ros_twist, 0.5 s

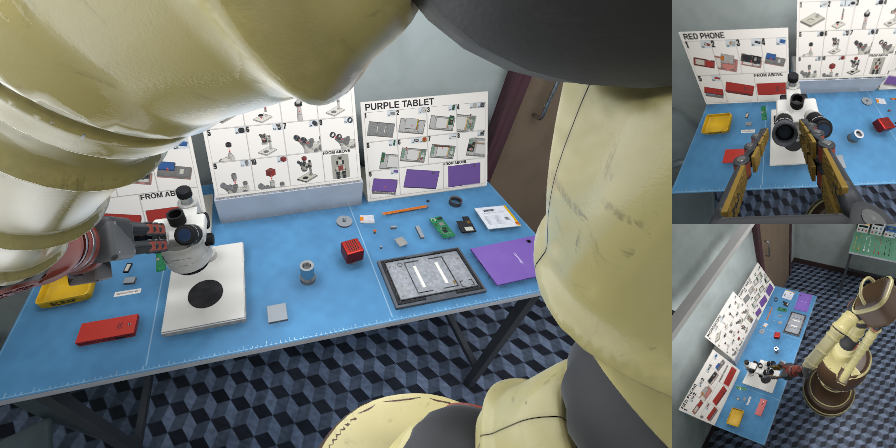R 397 409 294, 70 6 -71, 10 -99 1, 50. Base. Camera -13 137 695, 72 -9 -69, -11 -99 1

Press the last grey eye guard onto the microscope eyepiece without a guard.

twist: {linear: {x: -0.021, y: -0.014, z: 0.036}, angular: {x: 0.00, y: 0.02, z: -0.03}}
gripper: {position: 0.054}
cmd_vel: {linear: {x: 0.000, y: 0.000}, angular: {z: 0.000}}
